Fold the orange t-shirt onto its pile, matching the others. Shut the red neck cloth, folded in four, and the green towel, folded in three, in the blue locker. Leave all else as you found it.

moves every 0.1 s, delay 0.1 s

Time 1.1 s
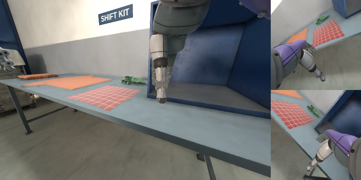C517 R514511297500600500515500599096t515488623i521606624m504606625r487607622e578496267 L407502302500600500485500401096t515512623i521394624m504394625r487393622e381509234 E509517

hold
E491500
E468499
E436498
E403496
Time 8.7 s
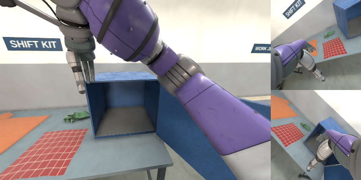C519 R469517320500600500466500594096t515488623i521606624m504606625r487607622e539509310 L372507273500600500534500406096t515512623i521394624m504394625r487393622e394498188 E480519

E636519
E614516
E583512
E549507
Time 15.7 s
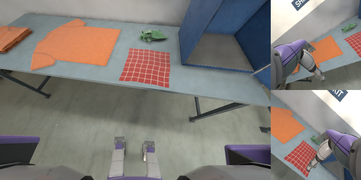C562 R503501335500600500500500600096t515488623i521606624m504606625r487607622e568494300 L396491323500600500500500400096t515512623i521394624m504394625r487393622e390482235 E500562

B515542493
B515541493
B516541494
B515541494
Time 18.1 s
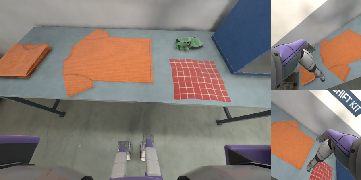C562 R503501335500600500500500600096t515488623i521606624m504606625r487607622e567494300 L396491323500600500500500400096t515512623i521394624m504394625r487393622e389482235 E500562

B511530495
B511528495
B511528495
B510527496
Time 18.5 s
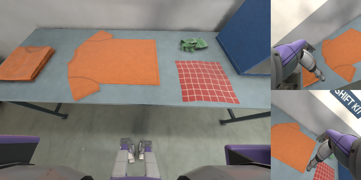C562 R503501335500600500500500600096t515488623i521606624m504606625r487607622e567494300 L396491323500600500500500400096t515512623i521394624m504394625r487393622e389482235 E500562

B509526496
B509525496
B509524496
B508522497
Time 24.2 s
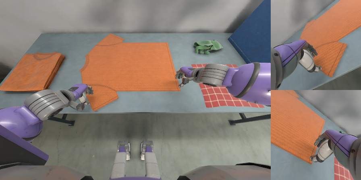C562 R568614326500600500500500600044t515517625i521576625m504577626r488577622e623537256 L440613297500600500501500400044t515483624i521424625m504423626r488423622e388565217 E500562

R502511498 L505512491
hold
L500500500
hold
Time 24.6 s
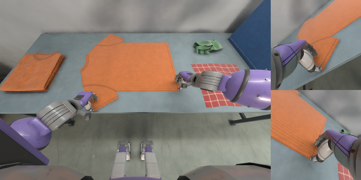C562 R569620325500600500499500600044t515517625i521576625m504577626r488577622e622539256 L443619292500600500501500400044t515483624i521424625m504423626r488423622e392568212 E500562

L500500500
R500502501 L500502501
R500504502 L500505501
R500507503 L500507502
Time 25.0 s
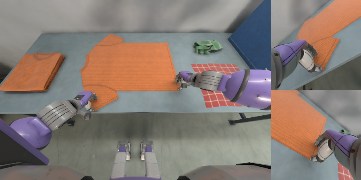C562 R569620325500600500499500600044t515517625i521576625m504577626r488577622e622539256 L443620293500600500501500400044t515483624i521424625m504423626r488423622e392568212 E500562

R499508503 L499508503
R499507502500501500500 L499507503
R500505502 L500506502
hold
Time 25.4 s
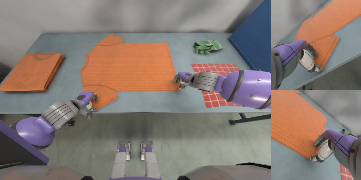C562 R569623326500600500499500600044t515517625i521576625m504577626r488577622e621541258 L443623293500600500501500400044t515483624i521424625m504423626r488423622e393569212 E500562

R500501500
hold
L500500500499500500500
hold
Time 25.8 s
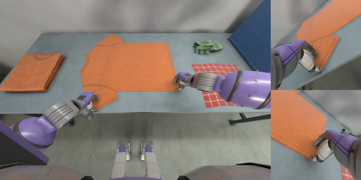C562 R569623326500600500500500600044t515517625i521576625m504577626r488577622e621541258 L443624294500600500501500400044t515483624i521424625m504423626r488423622e393570212 E500562

hold
hold
R500501500 L499501500
R500502501 L500502500
R500503501 L500503500
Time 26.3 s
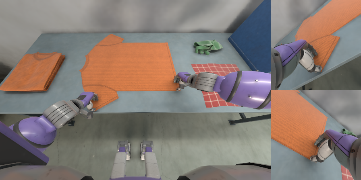C562 R569624326500600500500500600044t515517625i521576625m504577626r488577622e621541258 L443624294500600499501499400044t515483624i521424625m504423626r488423622e393570213 E500562

R500503500 L500503500
R500503499 L500503499
R500503500 L500503499
R500504500
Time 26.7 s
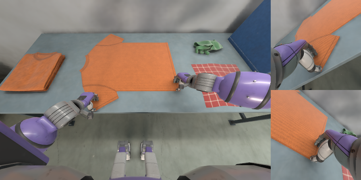C562 R569625326500600500500500600044t515517625i521576625m504577625r488577622e621542258 L443625294500600500501500400044t515483624i521423625m504423625r488423622e393570213 E500562

hold
R500503499 L500503500
hold
Ri500501500
hold
R500502499
Ri500501501 L500502499t499500500
Ri500501501 Li500499501
Rm500501501
hold
Rm500501500
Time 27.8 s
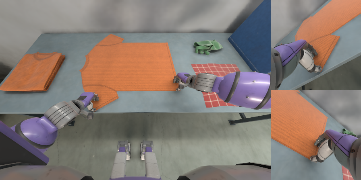C562 R569625327500600501500499600044t515517625i521576626m504577625r488577622e621542259 L443625294500600500501500400044t515483624i521424626m504423625r488423622e394570212 E500562

R500503500t500503500i500496500m500497500r500497500 L500503500t500497500i500504500m500503500r500503500
R500503502t500506500i500494500m500495500r500495500 L500503502t500495500i500506500m500505500r500505500
R500503504i500493500r500495500 L500503504i500507500m500505500r500505500
R500503505t500505500i500493500m500495500r500495500 L500503505t500495500i500507500m500505500r500505500
R501503505t500505500i500493500m500495500r500495500 L500503505t500496500i500507500m500505500r500505500
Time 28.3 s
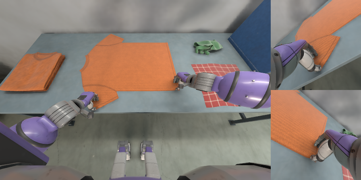C562 R569625328500600501500499600036t515521625i521572626m504572625r488573622e620542259 L443625295500600500501500400036t515479624i521428626m504428625r488427622e394571213 E500562

R501503505t500505500i500493500m500495501r500495500 L500503505t500496500i500507500m500505500r500505500
R500503505t500505500i500494500m500496501r500495500 L500503505t500495500i500507500m500504500r500505500
Rt500505500i500494500m500495500r500495500 L500502503t500495500i500506500m500504501r500505500
Rt500505500i500494500m500495500r500495500 Lt500495500i501506500m500504501r500505500
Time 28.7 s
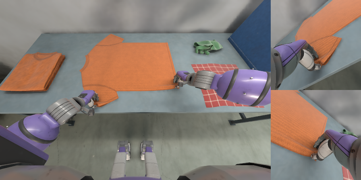C562 R569625330500600500500500600023t515526625i521563626m504565625r488567622e620543260 L443625297500600500501500400024t515475625i520437626m504434625r488433622e394572215 E500562

Rt500505500i501494500m500495500r500495500 L500503500t500495500i501506500m500505500r500505500
Rt500506499i500493499m500495500r500495500 Lt500495500i500507500m500506500r500505500
R501503499t500506499i500493499m500495500r500495500 Lt500494500i500507500m500505500r500505500
Rt500506500i500494500m500495500r500495500 Lt500494500i500507499m500505500r500505500
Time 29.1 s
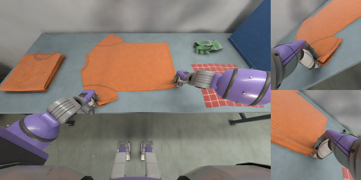C562 R569625330500600500500500600011t515532625i521556626m504559625r488561622e620543261 L443625298500600500501500400012t515469625i521443626m504440625r488439622e394572215 E500562

Ri500494500m500495500r500494500 Lt500494500i500508498m500505500r500505500
Rt500505500i500493499m500495500r500494500 L499502499t500494500m500505500r500505500
Rt500508499m500495500r500494500 Lt500494500m500505500r500505500
Rt500507499m500495500r500494500 Lt500492499m500505500r500506500
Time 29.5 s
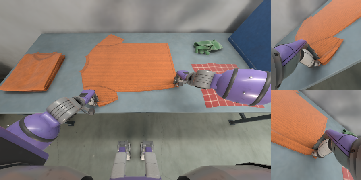C562 R569625330500600500500500600003t515535625i521552626m504554625r488554622e620543261 L443625298500600500501500400001t515464625i521449626m504446625r488445622e394572215 E500562

Rt500504499i500498499m500494500r500495500 Lt500495499m500506500r500506500
Rt500513496i499493497m500497498 Lt500494498i499502499m500501499r500505500
Rt503530488i498484493m501492495 Lt502477492i498512496m500505497
Rt505545477i497476488m501489493 Lt505462482i497521491m501510494
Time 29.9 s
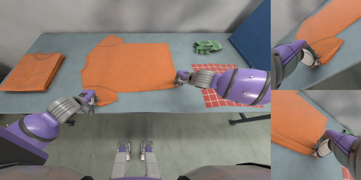C562 R569625330500600500499500600001t515534626i521549625m504550626r488548622e620543261 L443625298500600500501500400000t515463626i521449626m504449626r488452622e394572216 E500562

Rt506549472i497473485m501487492 Lt507453472i497528485m501514492
L500502500
hold
Lt507454472
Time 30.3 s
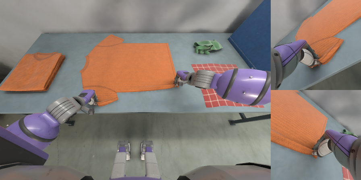C562 R569625330500600500499500600000t515537625i521550626m505551625r488547622e620543261 L443625298500600500501500400000t515461625i522449626m505449626r488453622e394572216 E500562

hold
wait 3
R501501500 L500496501
R501498500499500500500 L500489502
R500495502497500499500 L500480505499500500500
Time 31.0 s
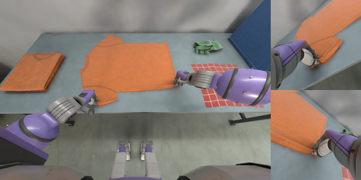C562 R569625330500600500499500600000t516537625i521551626m506551625r488547622e620542261 L443624298500600499501499400000t515460625i522449626m506449626r488453622e394572216 E500562

R500492503497500499500m499486492 L500473507498500500500
R500491503497500500500 L500472509498501500500
R501491503496500500500 L500475511498501500500
R500491503496500500500 L500476512498500500500
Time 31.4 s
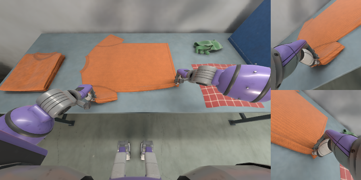C562 R569622331500600496499504600000t515537625i521551626m506552626r488547622e620541261 L443614300500600497501497400000t515460625i522449626m506449626r488453622e392570221 E500562

R499491504497500500500 L500476514498500500500
R500492505497500500500 L500477517498500500500
R500492506497500500500 L500479520498500500500
R500493506497500500500 L500481522498500500500
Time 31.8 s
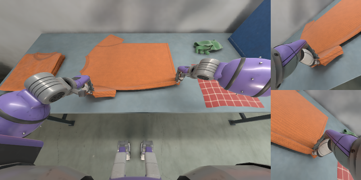C562 R569618332500600491499509600000t515537625i521551626m505551626r488547622e619539263 L443603306500600495501495400000t515460625i522449626m506449626r488453622e391570232 E500562

R500493506497500500500 L500482523498500500500
R500494506497500500500 L500484524498500500500
R500494507497500500500 L500486525
R500494507497500500500 L500488525499500500500
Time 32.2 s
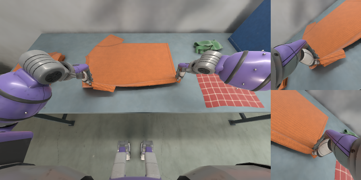C562 R569615335500599486499514599000t515537625i521551626m505551626r488547622e618538265 L443596316500600492501492400000t515460625i522449626m506449626r488453622e394572245 E500562

R500495507497500500500 L500489526498500500500
R500495507497500500500 L500490527
R500495508497500500500 L500491528499500500500
R500497508 L500492528499500500500
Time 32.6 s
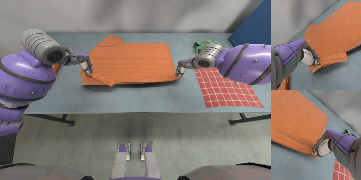C562 R569612338500598482500518598000t515537625i521551626m505551626r488547622e617537268 L443591327500599489501489401000t515460625i522449626m506449626r488453622e398571257 E500562

R500498507498500500500 L500495528499500500500
R500499507497500500500 L500498529499500500500
R500499508497500500500 L500500529499500500500
R500500508497500500500 L500502529499500500500
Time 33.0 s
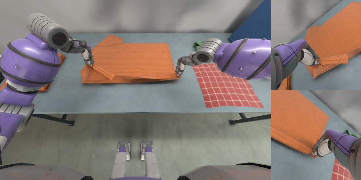C562 R569611341500598478499522598000t515537625i521551626m505551626r488547622e615537271 L443588340500599487501487401000t515460625i522449626m506449626r488453622e403570267 E500562

R500500508497500500500e494497509 L500503529499500500500
R500500508497500500500 L500504529499500500500
R500500508498500500500 L500505529499500500500
R500501507497500500500 L500506527499500500500
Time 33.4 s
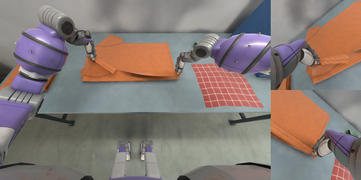C562 R568611344500597474499526597000t515537625i521551626m505551626r488547622e613537275 L443590352500599484500484401000t515460625i522449626m506449626r488453622e409568276 E500562

R500501507497500500500 L500506526499500500500
R500502507497500500500 L499510526499500500500
R500503507497500500500 L500514526499500500500
R500504507497500500500 L500516525499500501500
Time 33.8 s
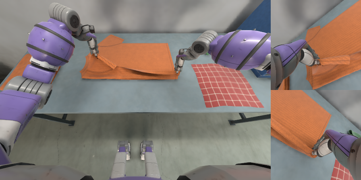C562 R569612347500595470499530595000t515537625i521551626m505551626r488547622e610537279 L443593364500598481500481402000t515460625i522449626m506449626r488453622e416566284 E500562

R500505507497500499500 L500518523499500501500
R500507505497500499500 L500520520499500500500
R500507504497500500500 L500522517499500500500
R500507504497500500500 L500523514499500500500
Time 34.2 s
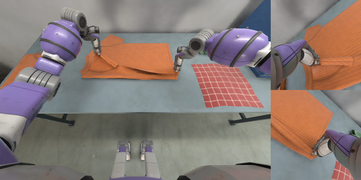C562 R568614350501594465500535594000t515537625i521551626m505551626r488547622e606539282 L443601374500598479500479402000t515460625i522449626m506449626r488453622e423563290 E500562

R500507504497500500500 L500524513499499500500
R500509503497500500500 L500526511498499500500
R500509502497500500500 L500527508
R500508502 L500523505499500500500
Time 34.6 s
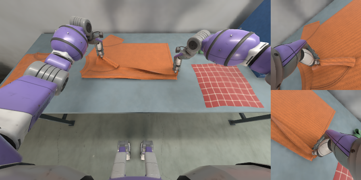C562 R569617351500592460500540592000t515537625i521551626m505551626r488547622e603540285 L443611379500597475501475403000t515460625i522449626m506449626r488453622e430561294 E500562

R500505501498500500500 L499516503
R500503500 L500509502
L500504500500500501500
hold
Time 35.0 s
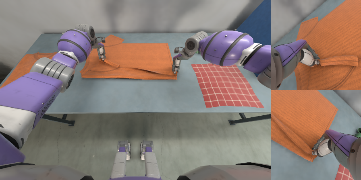C562 R568620351500591458499542591000t515537625i521551626m505551626r488547622e601542286 L443619381501597474501474403000t515460625i522449626m506449626r488453622e434560296 E500562

hold
hold
hold
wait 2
R500500501502500500500 L500501500
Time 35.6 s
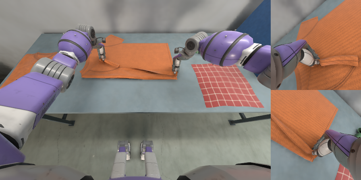C562 R569620351500591458499542591000t515537625i521551626m505551626r488547622e601542286 L443619381500597474501474403000t515460625i522449626m506449626r488453622e434560296 E500562

R500501503503500500500 L500502499501500500500
R500502504505500500500 L500502498503500500500
R500501505507500500500 L499503498504500500500
R500501505508500500500 L499503498504500499500
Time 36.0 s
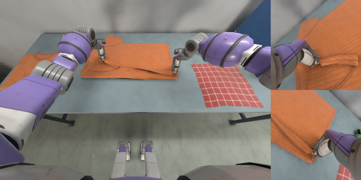C562 R569620353501593463500537593000t515537625i521551626m505551626r488547622e602542285 L442620381500597477501477403000t515460625i522449626m506449626r488453622e433562295 E500562

R500502505508500500500 L500504497503500499500
R500502504506500500500 L500503498503500500500
R499501503504499500500e502498499 L500502499
L500502499501500500500
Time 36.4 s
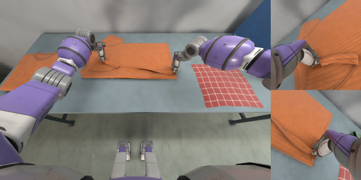C562 R568621355501596473499527596000t515537625i521551626m505551625r488547622e604543284 L442621380500598482501482402000t515460625i522449626m506449626r488453622e430566291 E500562

R500500501501500501500 L500501500
hold
hold
hold
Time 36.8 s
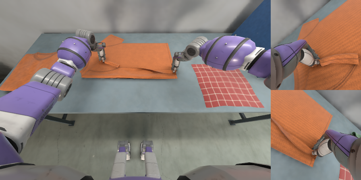C562 R568621356500597474499526597000t515537625i521551626m505551625r488547622e604542283 L442621380500598483501483402000t515460625i522449626m506449626r488453622e430566291 E500562

R500500501502500499500t506546474 L500500501501500500500t507455473
R500500502504500499500t504533484i498483492m499495496r499507501 L500500503503500500500t505469484i498517492m499505496r499493501
R500500504506500500500t501504496i500506499m499511499r499517501 L499500504504500500500t501498497i499494499m498489500r499483501
R500500505508500500500t500483500i500521500m499519500r500526500 L499500505505500500500t501519499i500480500m499481500r500475500
